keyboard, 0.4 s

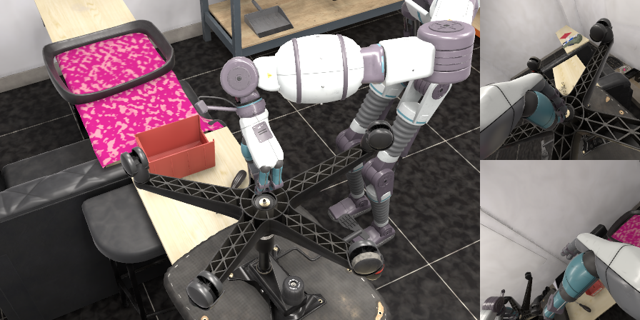R -45 658 1557, 1 33 -94, -96 25 8, 119, tips 21 -14 152, 30 130 154, 6 130 155. L 20 940 839, -1 100 1, -54 -2 84, 0, tips 21 -54 151, 34 -68 155, 8 -64 152. Camera 1388, -2 72 70, 100 3 0

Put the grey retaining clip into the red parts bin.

L> a10 r8 w11 e1
